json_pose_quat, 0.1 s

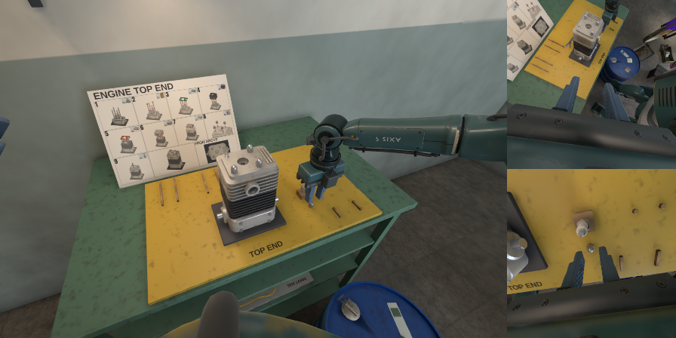R 495 -228 55, 0 0 -100, 29 -96 0, 25. L 306 208 408, 33 -58 -74, -87 -49 -1, 40. Base. Head -7 41. Camera 113 -10 513, 75 -9 -66, -12 -99 0
{"right": {"position": [0.495, -0.228, 0.055], "rotation": [0.001, 0.989, 0.147, -0.001], "gripper": 0.025}, "left": {"position": [0.306, 0.208, 0.408], "rotation": [0.177, 0.807, -0.470, 0.310], "gripper": 0.040}, "base": [0.000, 0.000, 0.000], "head": [-0.124, 0.720]}

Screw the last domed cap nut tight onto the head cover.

{"right": {"position": [0.495, -0.228, 0.043], "rotation": [0.001, 0.994, 0.112, -0.001]}}
